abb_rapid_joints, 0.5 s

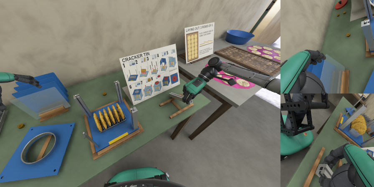R joints 74 63 -82 74 120 -87 -106, 451 -341 90, -1 0 -100, -39 92 1, 20, tips 15 30 124, 23 64 126, 7 64 125, -10 40 59, -21 40 53. L joints 68 95 -63 101 109 -56 -30, 456 442 223, 0 0 -100, -86 51 0, 96, tips 15 18 120, 21 -111 121, 4 -112 122, -12 -113 118, -28 -110 98. Torso joints 272. Base. Head -7 42. Camera 123 -10 545, 67 -9 -74, -12 -99 1
T_ROB_R: MoveAbsJ [74.5,62.8,-81.8,74.4,120.1,-86.9,-106.2], vmax, fine, tool0;
T_ROB_R: g_MoveTo 19.7;
T_ROB_R: Set_thumb [15.4,29.6,124.5];
T_ROB_R: Set_index [23.4,64.2,125.5];
T_ROB_R: Set_middle [6.8,64.4,125.2];
T_ROB_R: Set_ring [-9.7,40.1,58.6];
T_ROB_R: Set_little [-21.4,40.0,53.3];
T_ROB_L: MoveAbsJ [67.8,94.9,-63.1,100.8,109.4,-55.7,-29.9], vmax, fine, tool0;
T_ROB_L: g_MoveTo 96.0;
T_ROB_L: Set_thumb [15.1,18.3,119.8];
T_ROB_L: Set_index [21.2,-111.4,121.0];
T_ROB_L: Set_middle [4.0,-112.4,121.7];
T_ROB_L: Set_ring [-12.3,-113.1,118.1];
T_ROB_L: Set_little [-27.7,-109.6,98.0];
Set_torso [272.4];
Set_base [0.0,0.0,0.0];
Set_head [-7.0,42.2];

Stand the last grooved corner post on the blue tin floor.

T_ROB_R: MoveAbsJ [82.4,52.3,-81.9,62.2,120.2,-93.7,-103.6], vmax, fine, tool0;
T_ROB_R: g_MoveTo 5.0;
T_ROB_R: Set_thumb [16.2,38.4,122.5];
T_ROB_R: Set_index [22.8,59.8,124.5];
T_ROB_R: Set_middle [6.5,59.9,123.6];
T_ROB_R: Set_ring [-9.7,41.1,57.5];
T_ROB_R: Set_little [-21.4,41.2,51.8];
T_ROB_L: Set_thumb [14.8,18.5,119.8];
T_ROB_L: Set_ring [-12.0,-112.6,118.5];
T_ROB_L: Set_little [-28.0,-109.7,97.8];
Set_head [-7.0,42.1];
